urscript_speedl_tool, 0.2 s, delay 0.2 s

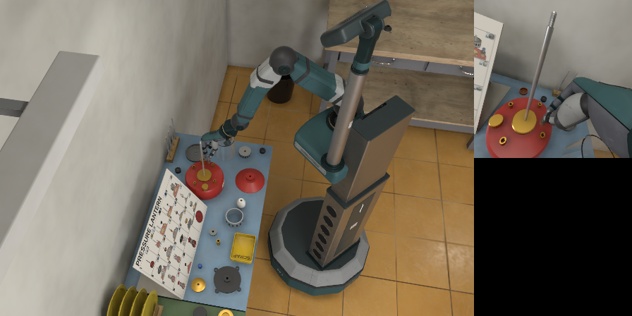R -129 1594 1155, -14 94 -31, -90 1 43, 0, tips 15 38 124, 16 53 126, 6 45 63. Base. Camera 1763, 0 81 58, 100 0 0

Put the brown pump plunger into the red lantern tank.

speedl(in_tool([-0.008, 0.028, 0.003, 0.00, 0.00, 0.00]), a=5)
rq_move(255)
set_thumb([0.000, 0.000, 0.000])
set_index([0.000, 0.000, 0.000])
set_middle([0.000, 0.000, 0.000])
set_base([0.000, 0.000, 0.00])
